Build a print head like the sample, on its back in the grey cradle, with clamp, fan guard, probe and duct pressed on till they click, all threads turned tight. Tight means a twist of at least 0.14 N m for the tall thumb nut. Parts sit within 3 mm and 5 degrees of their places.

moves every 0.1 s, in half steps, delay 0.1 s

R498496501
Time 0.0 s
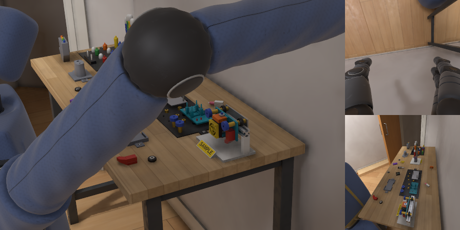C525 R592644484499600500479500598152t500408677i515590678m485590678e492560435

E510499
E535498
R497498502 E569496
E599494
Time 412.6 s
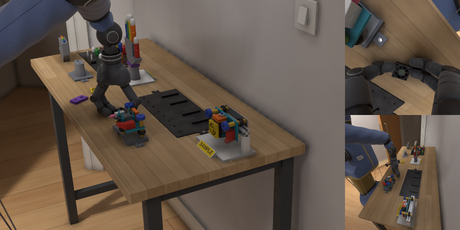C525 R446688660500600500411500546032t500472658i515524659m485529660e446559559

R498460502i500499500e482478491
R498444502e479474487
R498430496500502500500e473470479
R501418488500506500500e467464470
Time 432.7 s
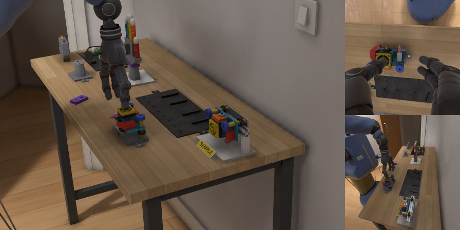C525 R452663636503600494459506591081t500448678i515552678m485552678e428544539

R498468500t500498501e486506457
R496462502t500499499
R494474504t500500498
Rt500500498
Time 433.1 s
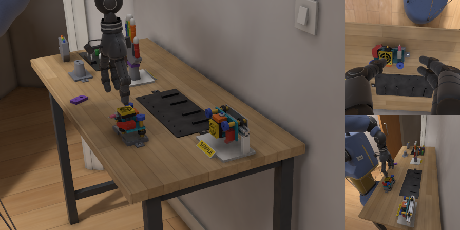C525 R452657636500600499458501591082t500447679i515552678m485552678e425544533

hold
hold
R497500486500476500500
R493502470500452500500
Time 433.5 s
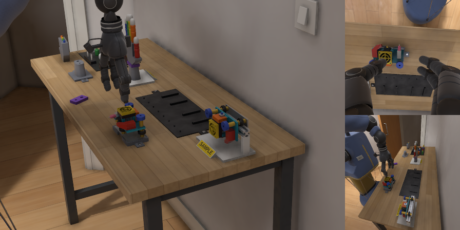C525 R452657636500600500456500590082t500447677i515552678m485552678e425544532

R492504462500440500500e482504463
R494504462500434498500e479500467
R494502464498432498500e481502467
R492504464498432500500e483506467
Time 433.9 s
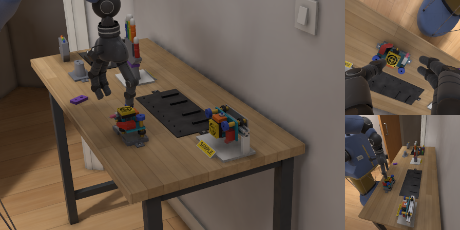C525 R451658627500600500420500560082t500447677i515552678m485552678e421544525

R494504464498432500500e484508465
R494502462500432500500e482506463
R492502464500432500500e482506465
R492504464498432500500e483508467
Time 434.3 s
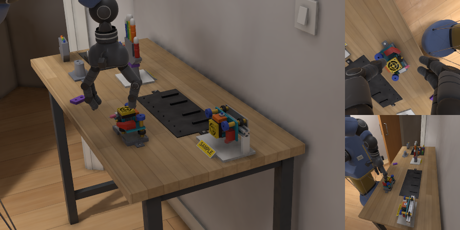C525 R449659619500600500401500512082t500447677i515552678m485552678e417545517

R494504464498434498500e483510467
R494504464498436500500e484512463
R493508470498454500500e489514469
R495512480500474500500e493512480
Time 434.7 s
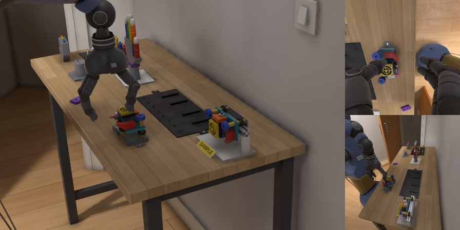C525 R448660610500600500406500465082t500447677i515552678m485552678e413547510

R496508492500488500500e499508488
R498504498
hold
hold
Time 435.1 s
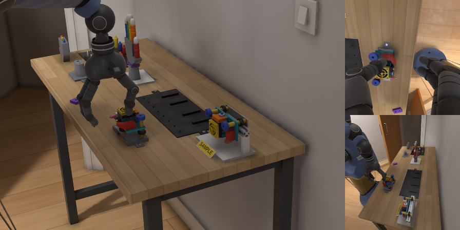C525 R448662608500600500410500457082t500447677i515552678m485552678e412548508

hold
R496504498
R496512496
R498516498
R498516500
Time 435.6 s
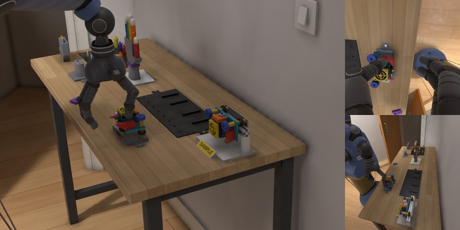C525 R448664608500600500410500457082t500447677i515552678m485552678e412549507

R498516502
R498516502
R498518502
R498524502t500499500
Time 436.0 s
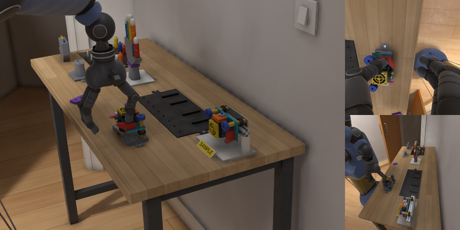C525 R448668608501600500410501457081t500448677i515552678m485552678e414551507

R498534500
R498542500e522514511
R498544498
R498542496t500497502
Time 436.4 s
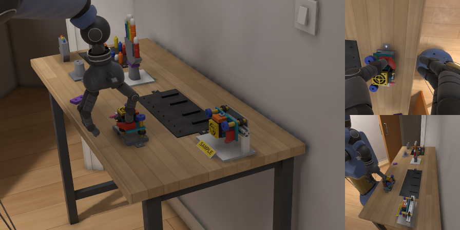C525 R448669608507600503410508458080t500449674i515552678m485552678e413552504

R496540498t500497503
R494538500t500497504
R496538502t500497504
R498538504t500497504
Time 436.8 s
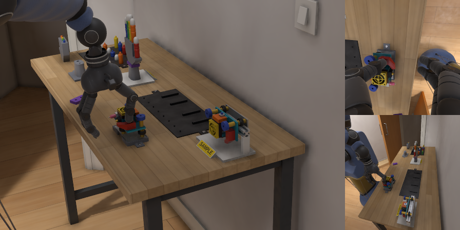C525 R448669608509600504410510458081t500448675i515552678m485552678e413553503

R502538504
R502536502
R500528500
R498516500t500495503
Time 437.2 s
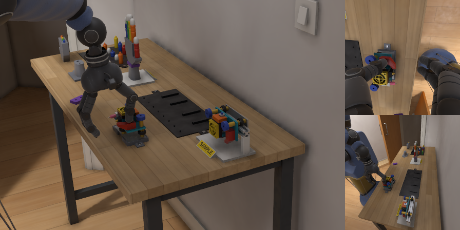C525 R448669608509600504410510458080t500449676i515552678m485552678e413553503

R498498500t500495503
R498480502t500495502
R498470506t500495501e499478524
R496464508t500500499
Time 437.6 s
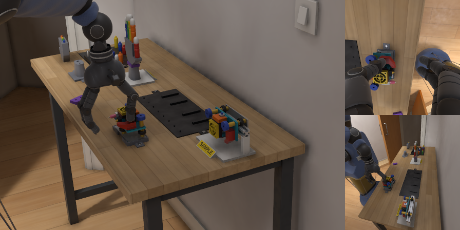C525 R449665608502600501410502457085t500444679i515552678m485552678e413550506

R494474506t500503498
R496490502t500503498
hold
hold
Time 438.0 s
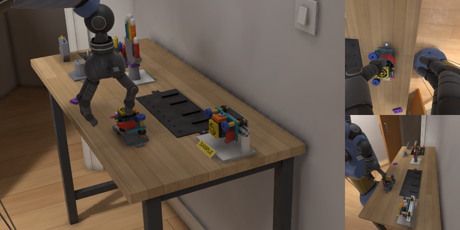C525 R448662608500600500410500457082t500447677i515552678m485552678e412548508

R498482502
R498464504
R496450510
R495442516e481474511
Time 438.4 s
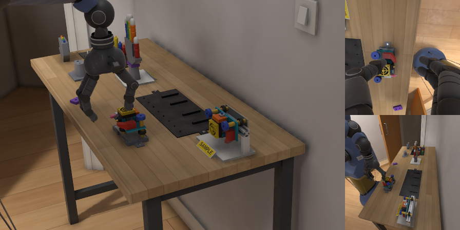C525 R448656609500600500410500457082t500447677i515552678m485552678e410546508

R497436524e481468519
R497434532e485468523
R496442534e489474526
R495454532
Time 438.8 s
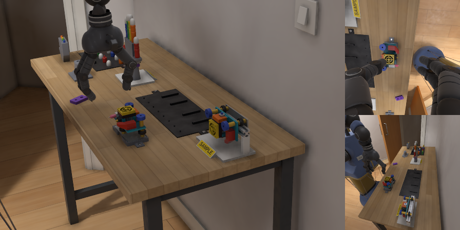C525 R448644614500600500410500457082t500447677i515552678m485552678e406540512

R495468526
R497478518
R498486510
hold
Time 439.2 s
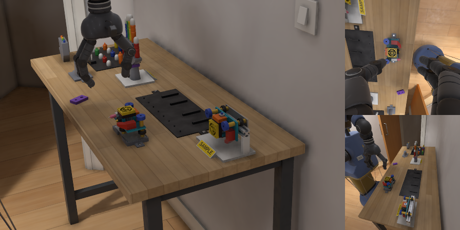C525 R447638619500600500410500457082t500447677i515552678m485552678e405536517

R498496502
hold
hold
hold
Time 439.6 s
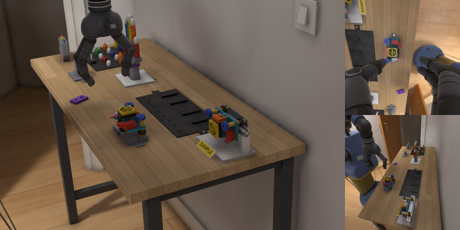C525 R447637619500600500410500457082t500447677i515552678m485552678e405536517

hold
hold
hold
hold
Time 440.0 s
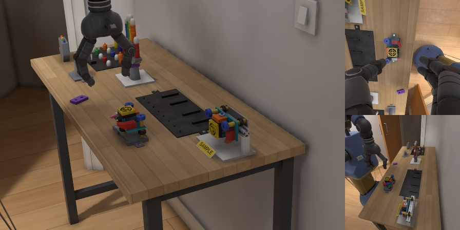C525 R447637619500600500410500457082t500447677i515552678m485552678e405536517

done
